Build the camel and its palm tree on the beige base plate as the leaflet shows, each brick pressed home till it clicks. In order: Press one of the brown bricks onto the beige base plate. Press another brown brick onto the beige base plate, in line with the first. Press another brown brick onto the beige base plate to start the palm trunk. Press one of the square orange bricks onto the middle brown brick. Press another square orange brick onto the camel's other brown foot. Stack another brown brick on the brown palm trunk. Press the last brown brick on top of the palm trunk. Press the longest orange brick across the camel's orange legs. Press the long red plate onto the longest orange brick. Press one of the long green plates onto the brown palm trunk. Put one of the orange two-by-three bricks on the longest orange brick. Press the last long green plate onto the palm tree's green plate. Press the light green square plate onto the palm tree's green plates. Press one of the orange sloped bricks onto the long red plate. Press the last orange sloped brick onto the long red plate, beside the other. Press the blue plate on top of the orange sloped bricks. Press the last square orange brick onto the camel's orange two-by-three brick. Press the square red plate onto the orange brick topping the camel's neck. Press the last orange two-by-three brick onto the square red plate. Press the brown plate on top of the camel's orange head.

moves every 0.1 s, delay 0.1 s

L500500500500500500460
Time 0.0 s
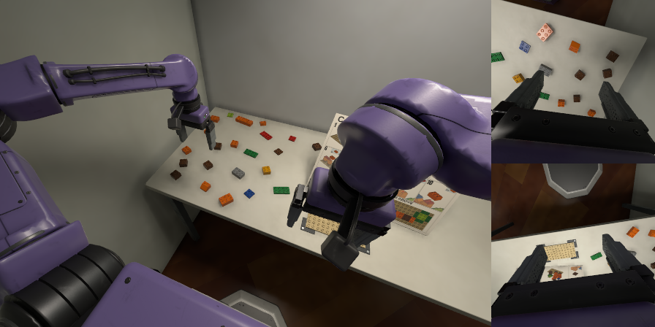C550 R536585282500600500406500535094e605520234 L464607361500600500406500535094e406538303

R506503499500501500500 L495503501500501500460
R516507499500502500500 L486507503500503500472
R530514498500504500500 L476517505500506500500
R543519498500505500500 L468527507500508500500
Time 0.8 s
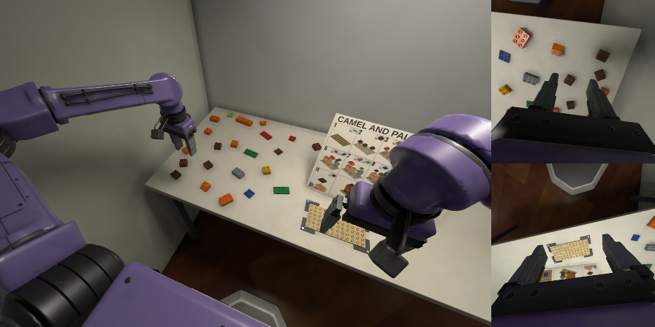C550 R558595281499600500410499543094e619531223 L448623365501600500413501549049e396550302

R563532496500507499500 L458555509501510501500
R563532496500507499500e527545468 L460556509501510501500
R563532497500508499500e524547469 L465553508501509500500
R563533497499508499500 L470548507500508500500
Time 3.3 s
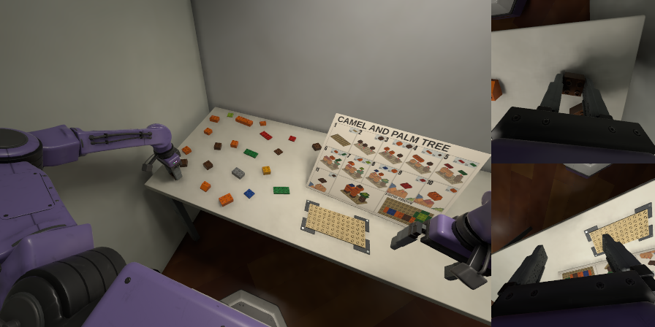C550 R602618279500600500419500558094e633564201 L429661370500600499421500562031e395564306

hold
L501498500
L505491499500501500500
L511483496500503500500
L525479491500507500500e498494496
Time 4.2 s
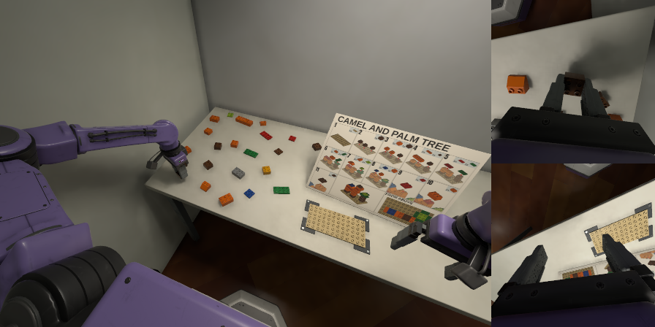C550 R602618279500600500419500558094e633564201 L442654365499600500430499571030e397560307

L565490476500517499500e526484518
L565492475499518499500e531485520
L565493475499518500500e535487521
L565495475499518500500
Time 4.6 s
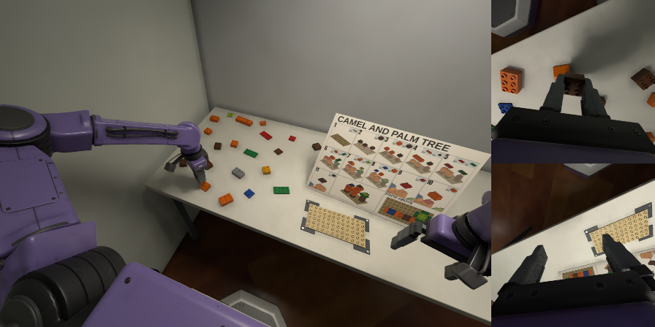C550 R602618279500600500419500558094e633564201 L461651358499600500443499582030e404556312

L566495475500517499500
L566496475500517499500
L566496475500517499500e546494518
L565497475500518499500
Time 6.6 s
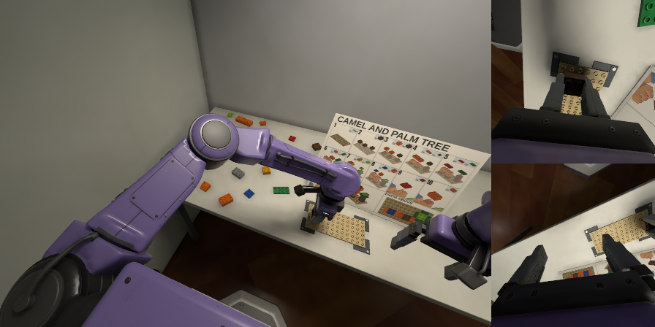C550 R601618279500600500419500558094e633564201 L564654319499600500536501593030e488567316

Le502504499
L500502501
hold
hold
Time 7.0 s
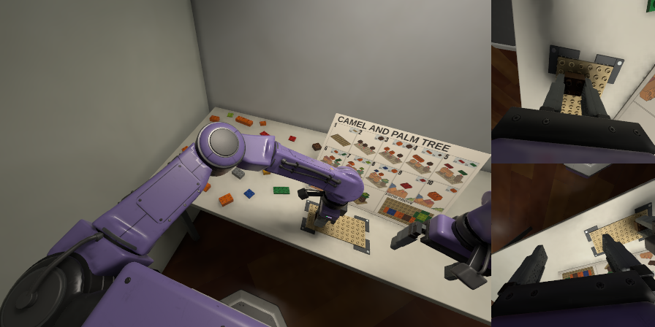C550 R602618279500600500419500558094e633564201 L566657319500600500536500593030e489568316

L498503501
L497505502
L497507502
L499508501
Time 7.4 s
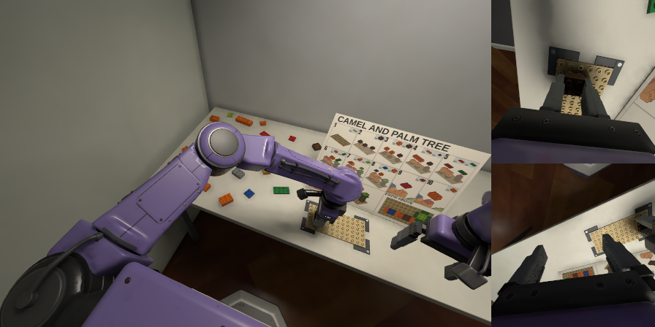C550 R602618279500600500419500558094e633564201 L565658319499600500536500593030e489569316

L500510500
L500511500
L500512500
hold
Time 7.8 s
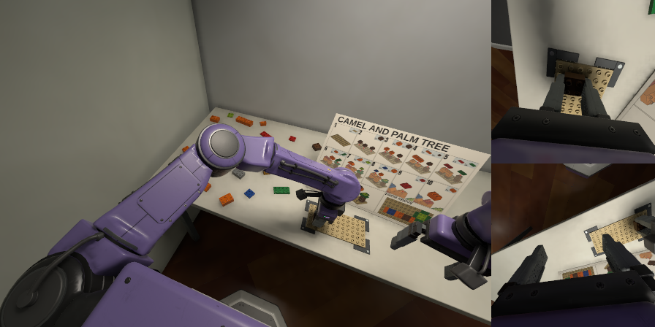C550 R602618279501600500419500558094e634564202 L566659320500600500536500593030e490570317

L500509500
L500505500
hold
hold
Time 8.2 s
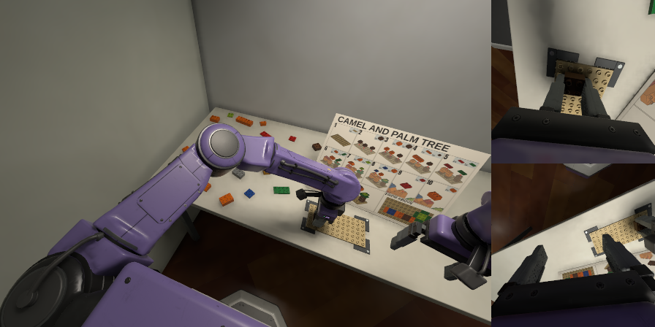C550 R602618279500600500419500558094e633564201 L565659320500600500536500593030e489569316

hold
L500501500
L500498500
L501498499
L501499499
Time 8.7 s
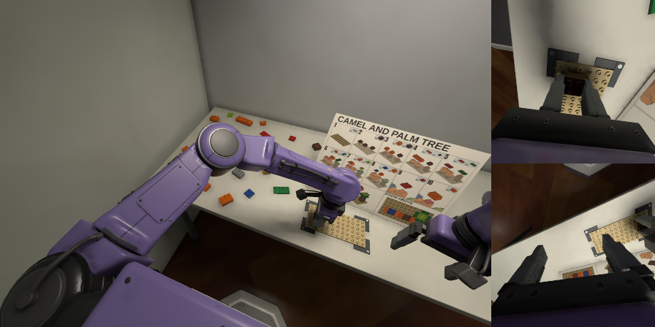C550 R602618279500600500419500558094e633564201 L565658319500600500536500593030e489569316

L500501499
L500505500
L500509500
L500511500
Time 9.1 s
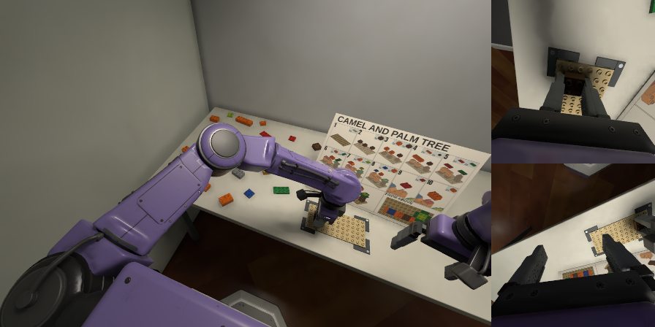C550 R602618279500600500419500558094e633564201 L566659319499600500536500593030e489569316

L500511500
hold
L500505500
L500501500e497503502
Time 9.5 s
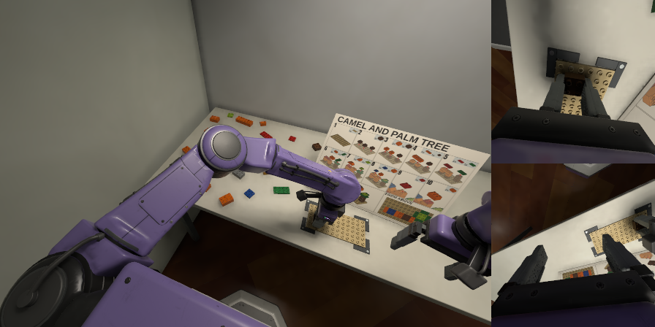C550 R602618279500600500419500558094e633564201 L566660320500600500536500593030e490570316

Le497503502
hold
hold
hold
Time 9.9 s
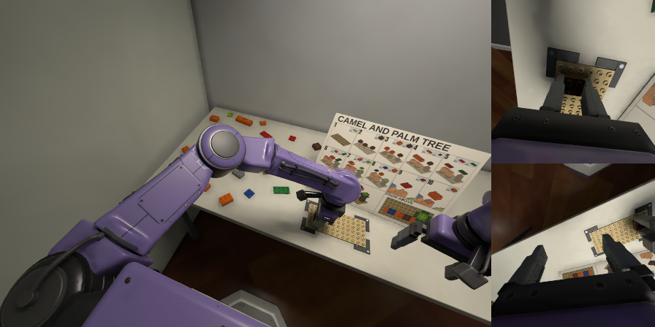C550 R602618279500600500419500558094e633564201 L566659319500600500536500593030e489570316

hold
L500500500500500500518
hold
L500500500
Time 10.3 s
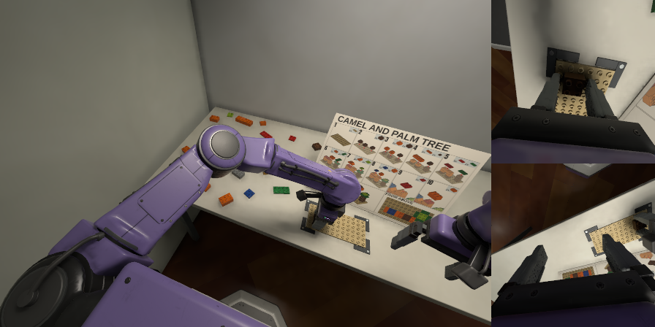C550 R602618279500600500419500558094e633564201 L566659319499600500536500593048e489570316

hold
L499498500
L499489500
L497478501
L486472507500499500500
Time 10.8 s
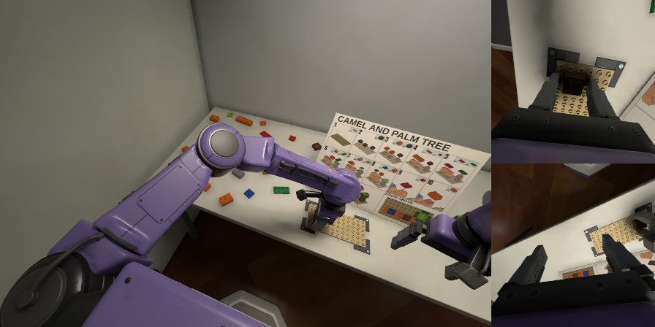C550 R602618279500600500419500558094e633564201 L565657319500600500536500593048e488568316

L471474514500497500500
L454482523500495500500e458478520
L443488529499494500500e449480521
L437493532499494501500e444485520
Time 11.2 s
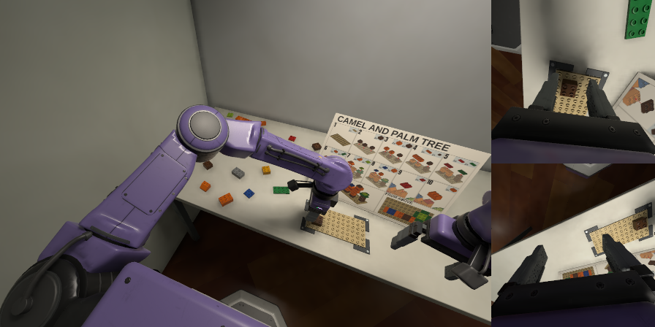C550 R602618279500600500419500558094e633564201 L553650325500600501532499595048e477561322

L435495533499493501500e442487516
L435497533500493501500e442489512
L435498533500493500500e442492509
L435499533500493501500e443494505
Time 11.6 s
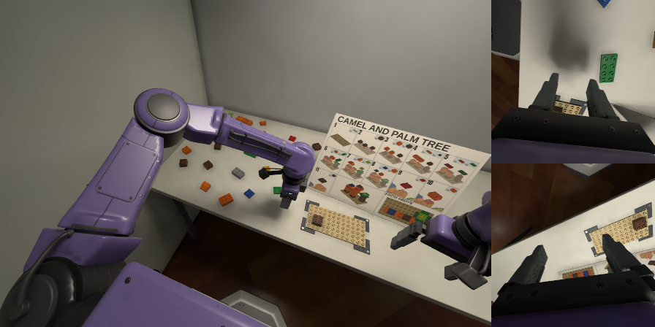C550 R602618279500600500419500558094e633564201 L535648335500600500526500597048e462557325

L435499533499493501500e443497502
L434500533499493501500e445500499
L434500533500493501500e445501496
L434500533500493501500e447503493
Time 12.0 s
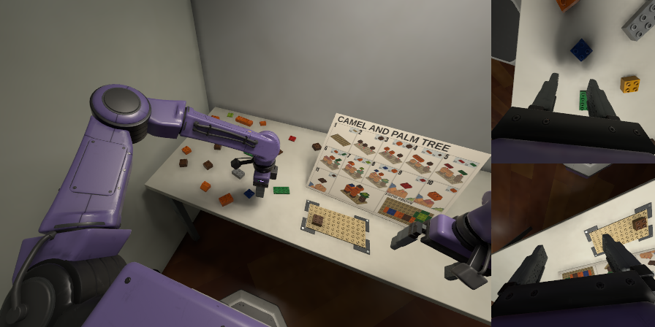C550 R602618279500600500419500558094e633564201 L511648347500600500517500599048e439556326

L435501532500493501500e449503490
L436501532500493500500e452506488
L436502532500493500500e455508487
L436502532500493500500e458510486
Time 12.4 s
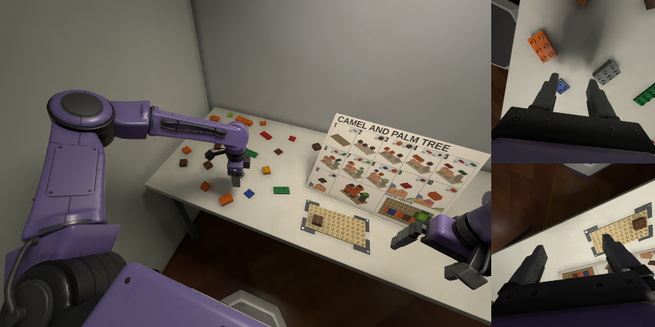C550 R602618279500600500419500558094e633564201 L493648356500600500510500599048e426557324

L435502533500493501500
L435502533500493501500
L435503533500493501500
L436504532500493500500e474512487
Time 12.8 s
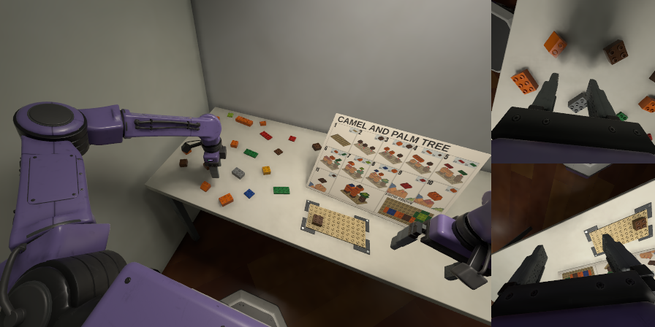C550 R602618279500600500419500558094e633564201 L469649368500600500501500600048e411560318

L436505532500493500500e477514488
L436505532500493500500
L437506532501494501500
L444507529501494501500
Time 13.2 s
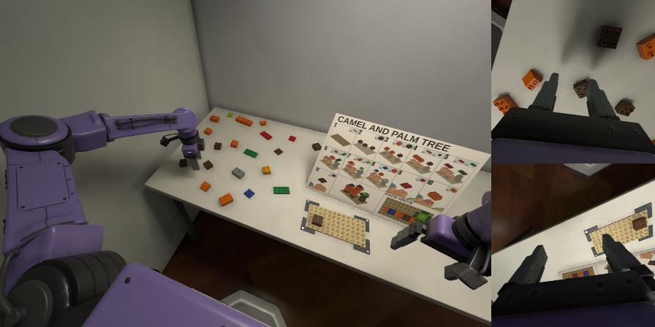C550 R602618279500600500419500558094e633564201 L448650379501600499494501600048e404565314

L452508524501495501500
L467511516
L480512510500498500500
L491510505
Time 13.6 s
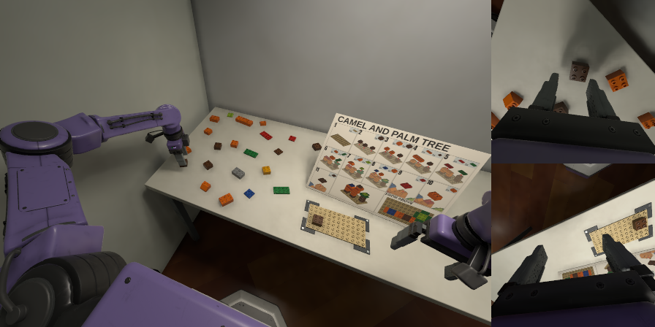C550 R602618279500600500419500558094e633564201 L434654385500600500489500599048e404567314

hold
hold
L500500500
hold
hold
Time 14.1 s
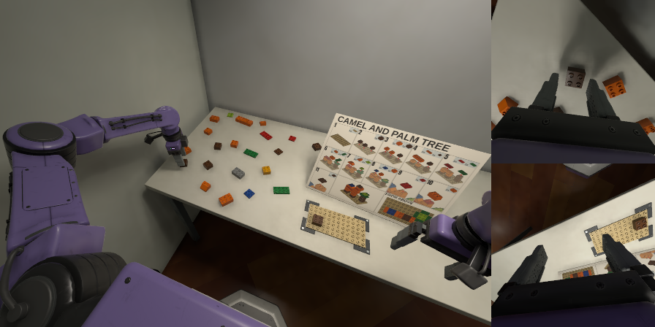C550 R602618279500600500419500558094e633564201 L433655386500600500489500599048e404568315

L500507501
L499514502
L499518502
L499516502
L500510501501501500500
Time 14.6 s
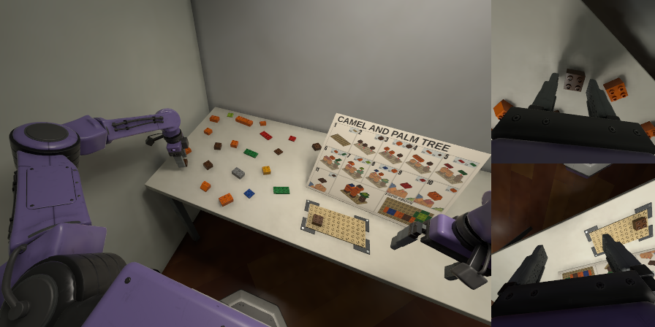C550 R602618279500600500419500558094e633564201 L433659386500600499489501599048e406569316

hold
hold
L500500499500500500500
hold
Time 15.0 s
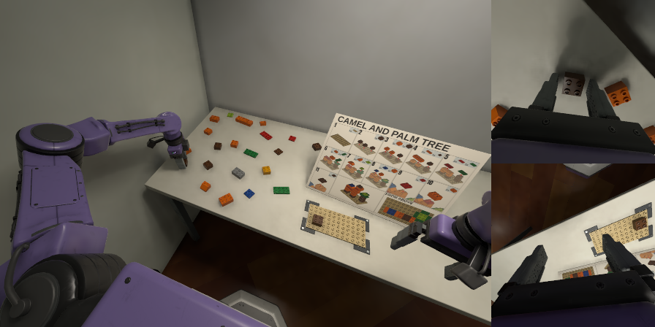C550 R602618279500600500419500558094e633564201 L433661387500600500489500599048e406569316

hold
L500500500500500500460
L500500500500500500460
L500500500500500500460
hold
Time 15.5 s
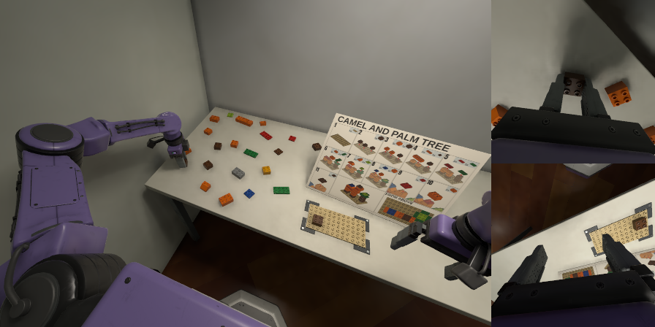C550 R602618279500600500419500558094e633564201 L433661387500600500489500599030e406569316

L503496498
L507488495e495496496
L517482488e493492494
L530480479500499500500e492491493
L542483470e494490494
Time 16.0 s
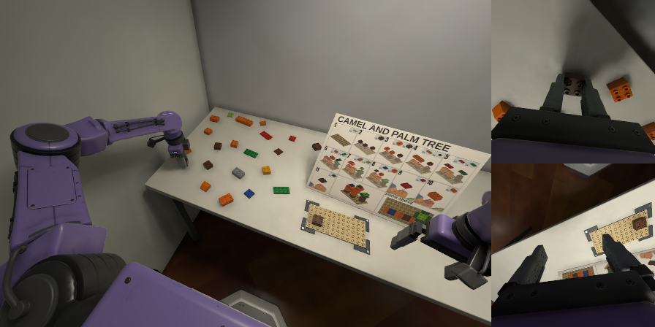C550 R602618279500600500419500558094e633564201 L436658384500600500489500599030e404568314

L550485464
L554486461
L556488459499499500500
L557489459
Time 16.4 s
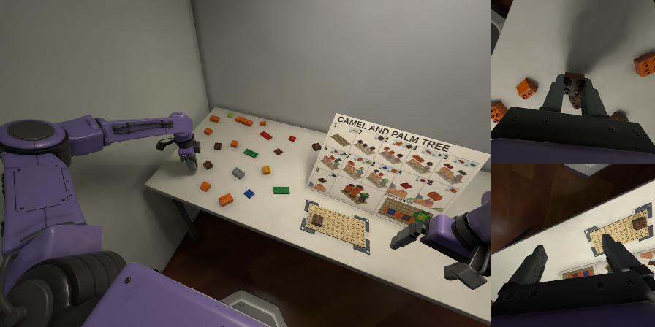C550 R602618279500600500419500558094e633564201 L450653375500600501488499599030e403565313

L557490459e516487508
L557490459499499500500e519486509
L557491459e523487511
L557491459500499499500e528485512
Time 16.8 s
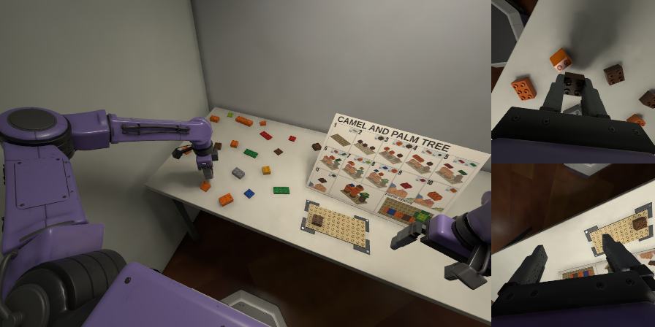C550 R602618279500600500419500558094e633564201 L471649360499600500487500599030e410558317

L557493458500499499500e534484513
L557493458e537483512
L558494459e543486513
L558494459499499500500e546487512
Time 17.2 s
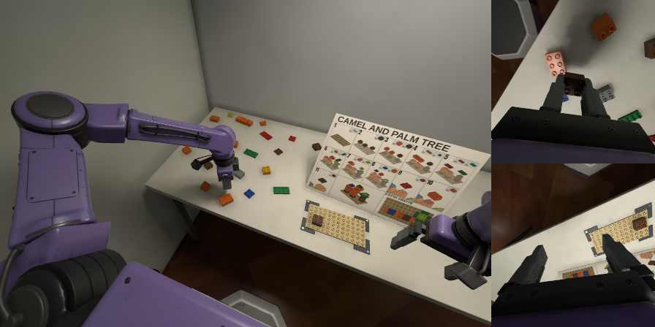C550 R602618279500600500419500558094e633564201 L488647348500600500486499599030e418554320

L557496459499499500500e549488510
L557496458e551489507
L557498459500499499500e553491505
L554499461e552494502
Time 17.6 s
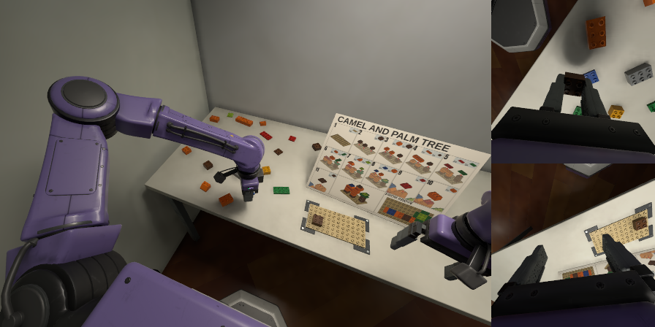C550 R602618279500600500419500558094e633564201 L509645333499600500485500599030e439549324

L548501466500499499500e549496500
L537505473e538501500
L524509483
L513510491
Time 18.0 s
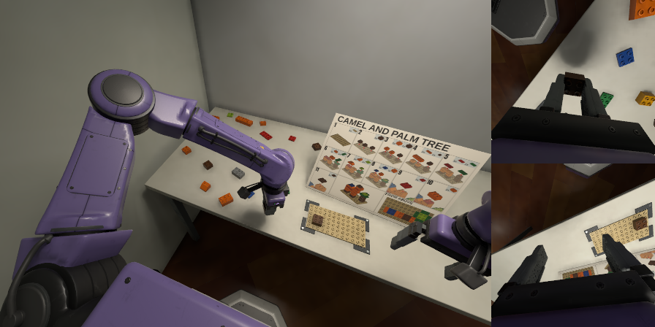C550 R602618279500600500419500558094e633564201 L524646322499600500484500599030e453549324

hold
L501503499
hold
hold
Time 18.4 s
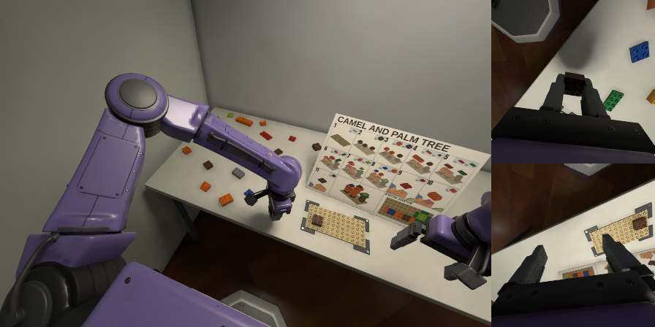C550 R602618279500600500419500558094e633564201 L527648320500600500484500599030e455550324

R500498500 L500498500
R500493500e500495500 L500493500e500494500
R500485500e500487500 L500486500e500486500
R500477500e500478500 L500477500e500478500
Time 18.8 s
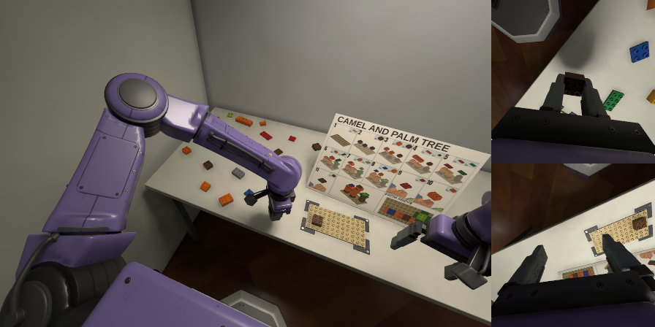C550 R602618279500600500419500558094e633563201 L526648320500600500484500599030e455549324

R499470499e500473500 L500470500e499472499
R499467499e500471500 L500467500e499469499
R500467500e500470500 L500467500e499469499
R500470500e500471500 L500470500e500470500
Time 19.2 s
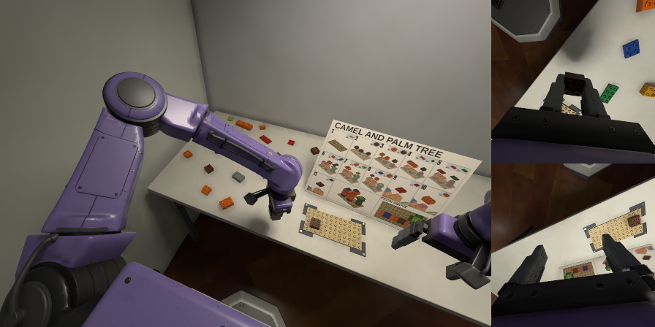C550 R601616279500600500419500558094e633562201 L527647320500600500484500599030e454548324

R500471500e500470500 L500471500e500471500
R500472500e500471500 L500472500e500471500
R500472500e500471500 L500472500e500471500
R500471500e500471500 L499471500e500471500
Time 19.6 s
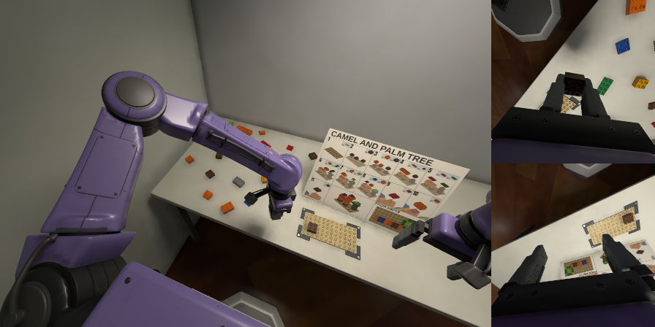C550 R602616279500600500419500558094e633562201 L527646320500600500484500599030e454548324

R500472500e500471500 L500471500e500471500
R500472500e500472500 L500472500e500472500
R500476500e500474500 L500476500e501474501
R500482500e500478500 L500482500e502480501
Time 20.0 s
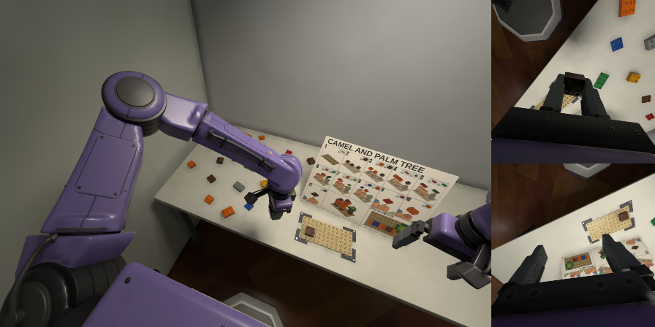C550 R602616279500600500419500558094e633562201 L527646320500600500484500599030e454548324

R500490500 Le501488501
hold
hold
hold
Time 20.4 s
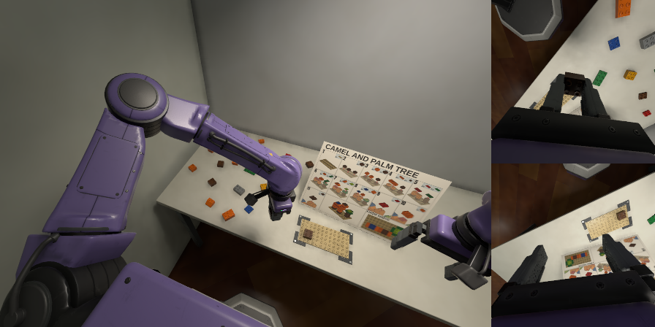C550 R602618279500600500419500558094e633564201 L527648320500600500484500599030e455550324

B501500501
B507500507
B518500519
B531501533
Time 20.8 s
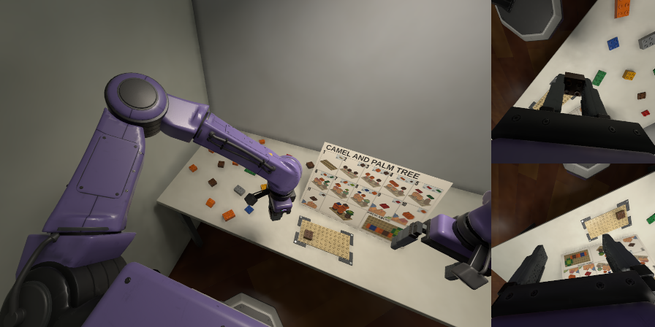C550 R602617279500600501419500558094e633564203 L527647321500600501484499599030e455550326

R500501506 L500502505 B544502545
B554503555
B562503562
L498501502 B567504568
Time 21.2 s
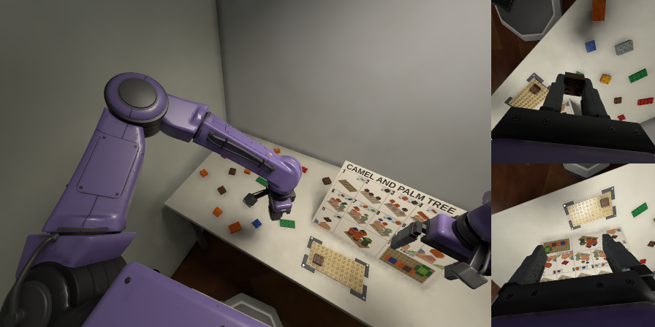C550 R601618279500600500419500558094e633563201 L526648321500600500484500599030e454549324

B570504571
B571505573
R498500502 B569504569
B564504565
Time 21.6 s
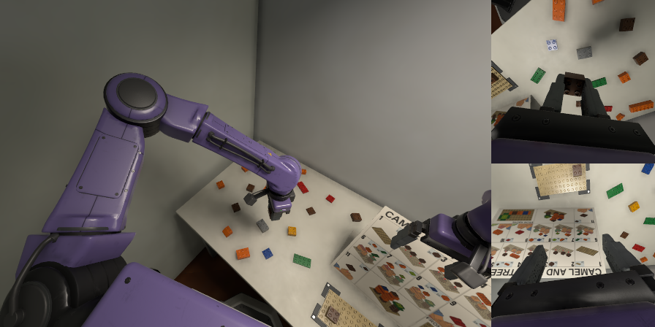C550 R601618279500600500419500558094e633563201 L526648321500600500484500599030e454550324

L499499499 B556503556
R499498497 B547503549
B536502535
B524501523
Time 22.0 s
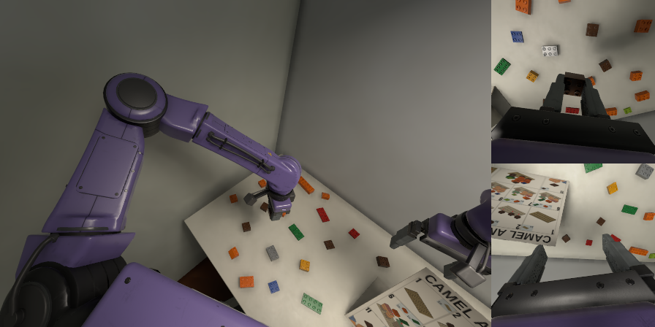C550 R601618279500600499419500558094e633563200 L526648320500600500484500599030e454549323

R500499496 L500498497
L501498497 B502501497
R500499495 L501498496 B497501487
B497501478
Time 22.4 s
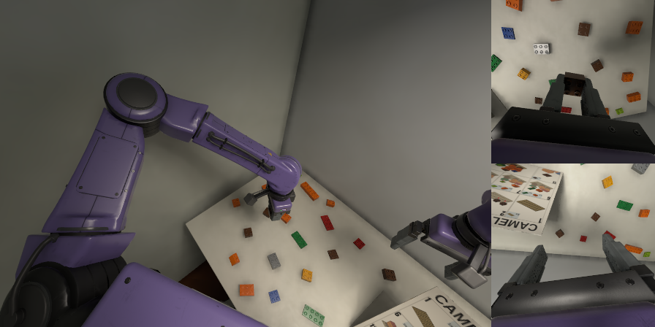C550 R602618279500600500419500558094e633563201 L526648320500600500484500599030e455549324

R500500499 B496501468
L501501501 B495501458
B494501449
R501500497 B493501441
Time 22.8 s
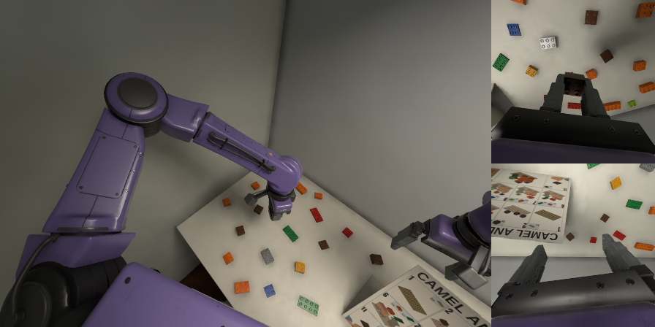C550 R602618278500600500419500558094e633564200 L527648320500600500484500599030e455549323

B493501434
L501499499 B492501428
R500500500500501500500 B491501423
R500500500 B490501418
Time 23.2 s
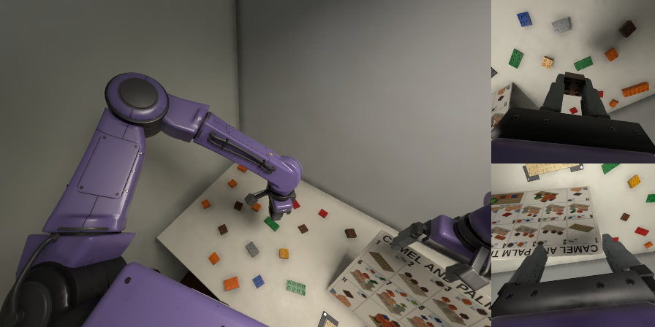C550 R602618278500600500419500558094e633564200 L527648320500600500484500599030e455549324

B490501414
B491501412
B491501412
B491502412
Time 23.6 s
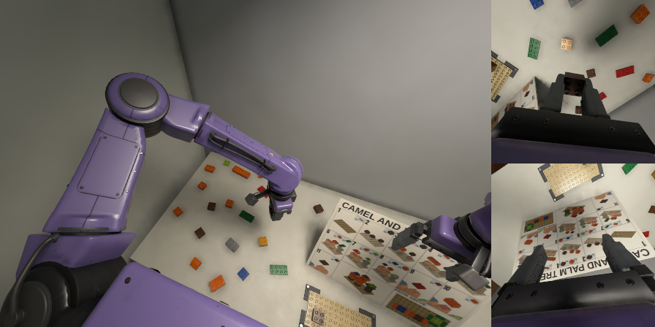C550 R602618278500600500419500559094e634565205 L527648320500600500484500599030e452549323

B490502413
B491502416
B491501421
B492501425
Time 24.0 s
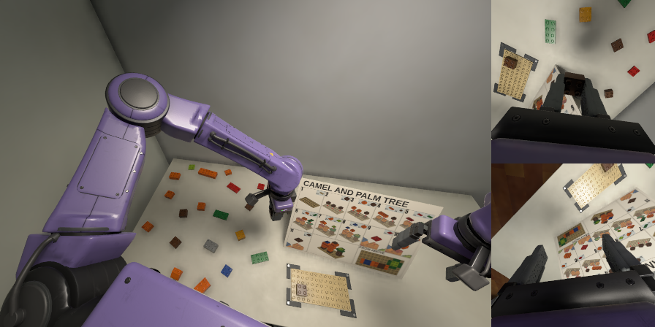C550 R602618278500600500419500559094e633565200 L527648320500600500484500599030e455549324

B492501430
R499499501 B493501436
L499500500 B494501444
B496501453
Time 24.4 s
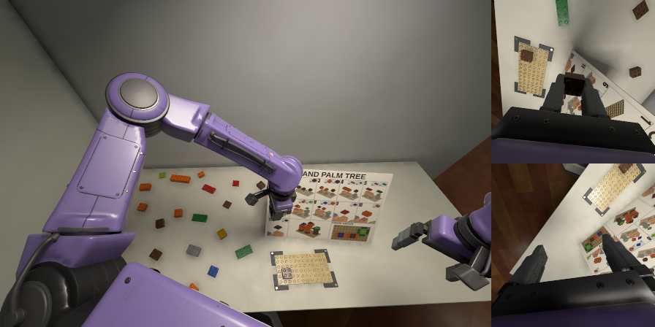C550 R602618278500600500419500559094e633564200 L527648320500600500484500599030e455549324

R499500501 B497501462
B497501471
L499500501 B498501480
hold
